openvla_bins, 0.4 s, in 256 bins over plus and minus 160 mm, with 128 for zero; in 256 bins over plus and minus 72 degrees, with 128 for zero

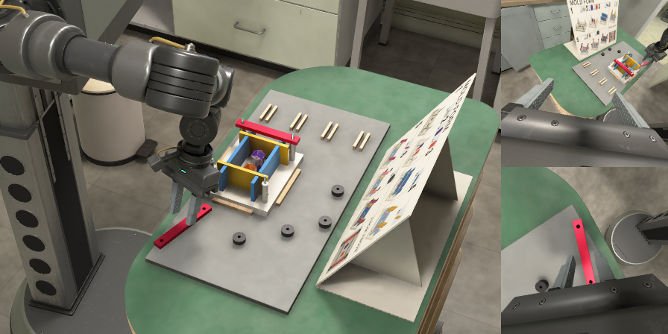R -133 91 1651, -19 85 50, -73 -46 50, 36. L 178 -474 1892, 23 96 -16, -96 19 -20, 110. Base. Camera 1246, -1 -73 -68

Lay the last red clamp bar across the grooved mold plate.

129 139 138 128 128 128 83 128 128 128 128 128 128 255 128 128 128
